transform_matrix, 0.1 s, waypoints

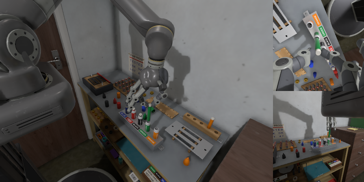R 437 -133 215, -4 2 -100, -84 53 5, 8, tips 0 -18 175, 30 95 176, 0 14 178, -30 95 176. Base. Camera 80 -430 584, 57 61 -55, 74 -67 2
matrix: -0.533 -0.845 -0.041 0.437 -0.846 0.533 0.024 -0.133 0.002 0.048 -0.999 0.215; gripper: 0.008; thumb: 0.000 -0.018 0.175; index: 0.030 0.095 0.176; middle: 0.000 0.014 0.178; ring: -0.030 0.095 0.176
base: 0.000 0.000 0.000

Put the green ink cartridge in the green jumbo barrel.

matrix: -0.533 -0.845 -0.041 0.437 -0.846 0.533 0.024 -0.130 0.002 0.048 -0.999 0.209; gripper: 0.000; thumb: 0.000 0.013 0.158; index: 0.030 0.096 0.176; middle: 0.000 -0.031 0.147; ring: -0.030 0.097 0.175
